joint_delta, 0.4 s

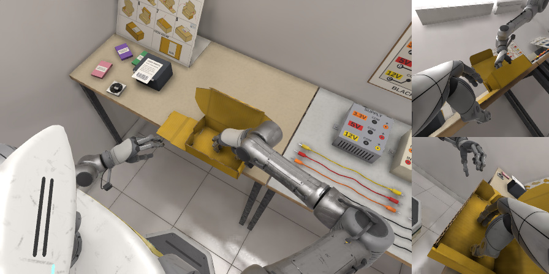R joints 55 42 -76 108 75 -45 -20, 531 -17 818, 1 0 -100, -3 100 0, 56, tips 13 15 134, 25 87 135, 7 87 135, -11 43 71. L joints -19 56 -43 128 69 27 -43, 394 211 826, 69 -45 -57, -48 31 -82, 70, tips 12 -9 134, 25 -95 135, 6 -95 135, -10 -44 72. Torso joints 755. Base. Camera 122 -209 1751, 40 28 -88, 55 -84 -2

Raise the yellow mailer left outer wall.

R492497499488511511479497t501503500i500500500m500501500r500500500 L512484481476483508507479t502484498i500512499m500511499r500500498 T499 B500500500
